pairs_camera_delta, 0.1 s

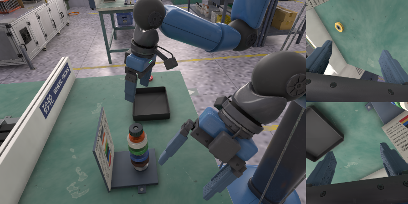R -48 -39 586, -17 75 64, -41 54 -74, 85. L 63 133 354, -56 76 33, 79 61 -5, 91. Camera 531, -4 -79 -62

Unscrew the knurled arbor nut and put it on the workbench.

R: position x=+0 y=+10 z=-14 rotation rx=-1.2 ry=-6.0 rz=-6.8 | L: position x=-2 y=+1 z=+11 rotation rx=+6.7 ry=-6.5 rz=+1.3
